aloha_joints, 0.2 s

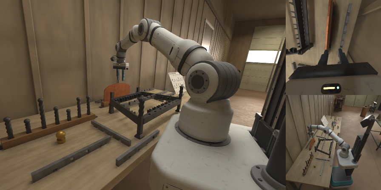R joints 37 58 48 0 75 -125, 633 -441 174, -1 0 -100, 100 -4 -1, 34. Torso joints 511. Base. Camera 98 434 329, 35 -90 -26, -92 -38 7
[0.654, 1.009, 0.838, -0.008, 1.303, -2.183, 0.31, 0.511, 0.000, 0.000, 0.000]

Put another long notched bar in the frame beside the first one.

[0.604, 1.129, 0.697, -0.006, 1.326, -2.020, 0.31, 0.511, 0.000, 0.000, 0.000]
